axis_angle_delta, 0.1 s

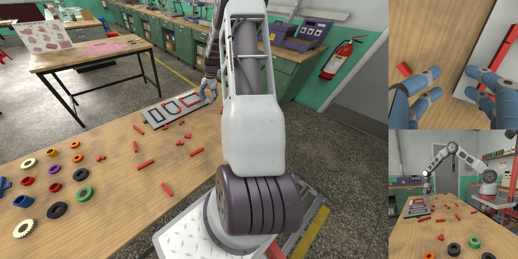R 807 -354 64, 0 1 -100, 91 41 0, 34, tips 18 -25 147, 18 25 146, -18 25 146, -18 -25 147. Base. Head -36 47. Camera 270 143 574, 55 -40 -74, -59 -81 0

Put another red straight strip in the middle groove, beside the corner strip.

position: -5.4 -3.4 -0.9; rotation: 0.00 0.00 1.00 19.0; gripper: 3.4; thumb: 0.0 0.0 0.0; index: 0.0 0.0 0.0; middle: 0.0 -0.1 0.0; ring: 0.0 0.0 0.0
base: 0.0 0.0 0.0
head: 0.1 0.0
